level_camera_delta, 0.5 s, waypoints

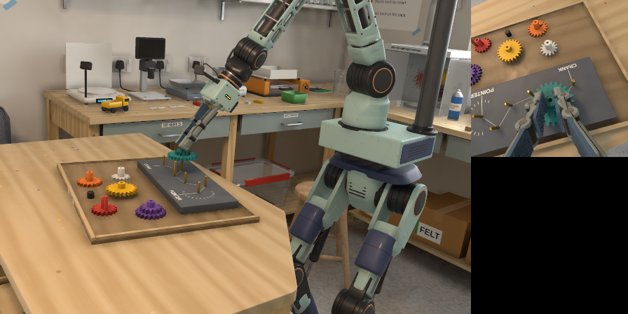R -103 332 1231, -54 81 -24, -41 -1 91, 16. Camera 441, 2 28 96, 100 -8 0

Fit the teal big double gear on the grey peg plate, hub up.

R499512500501501500484
